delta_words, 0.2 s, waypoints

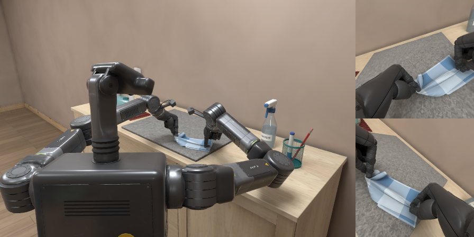R 121 536 1090, -21 98 6, 35 1 94, 0, tips 15 41 125, 18 52 126, 6 45 63, -10 42 56, -22 42 51. L -19 517 1159, 24 96 -15, -48 -2 -88, 0, tips 9 -51 121, 20 -43 123, 6 -46 63, -10 -42 56, -22 -42 51. Camera 566, -1 35 94, 100 2 0

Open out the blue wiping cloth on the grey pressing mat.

R right 1 up 21 tipaway 1 open 1t501517494i501483494m500500500r500500500l500500500 L up 17 tipaway 1 open 1t507492497i499509496m500501500r500500500l501501501
